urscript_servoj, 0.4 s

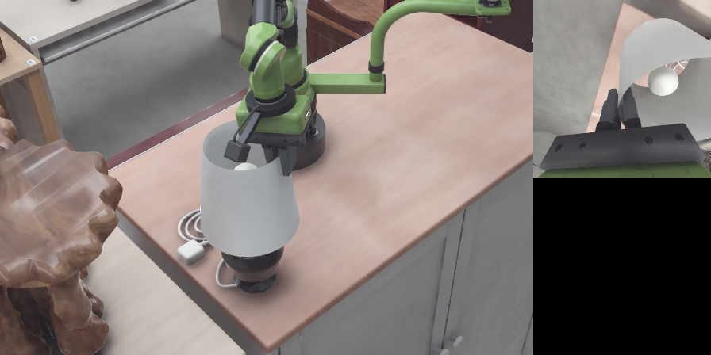R joints -3 36 66 -20 91 167, 379 37 274, 2 11 -99, -22 -97 -11, 8. Camera 1213 123 978, -75 -10 -66, -8 99 -5
servoj([-0.0451, 0.6346, 1.1493, -0.3564, 1.5860, 2.9193])
rq_move(234)

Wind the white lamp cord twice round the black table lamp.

servoj([-0.0441, 0.5521, 1.2980, -0.3390, 1.5619, 2.4726])
rq_move(242)
